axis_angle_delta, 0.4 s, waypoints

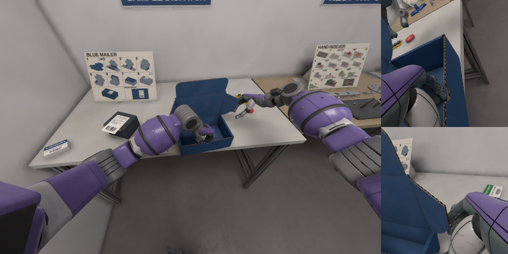R 629 -93 987, -28 57 -77, 90 44 0, 42, tips 15 19 124, 21 77 126, 4 75 126, -12 75 122. L 491 29 881, -7 7 -99, -72 69 10, 57, tips 15 -11 124, 21 -82 125, 4 -83 125, -13 -83 122. Base. Head 12 47. Camera 130 17 1382, 67 14 -73, 21 -98 0

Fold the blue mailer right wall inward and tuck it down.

right position: -3.9 3.1 0.0; rotation: -0.30 -0.18 0.94 13.1; gripper: 4.0; thumb: 0.0 0.0 0.0; index: 0.1 -0.5 -0.1; middle: 0.0 0.0 0.0; ring: 0.0 0.0 0.0
left position: -0.2 0.1 -1.3; rotation: 0.66 0.75 0.02 2.3; gripper: 6.5; thumb: 0.0 0.0 0.0; index: 0.1 -1.3 0.0; middle: -0.1 -0.3 0.1; ring: 0.0 0.0 0.0
base: 0.0 0.0 0.0
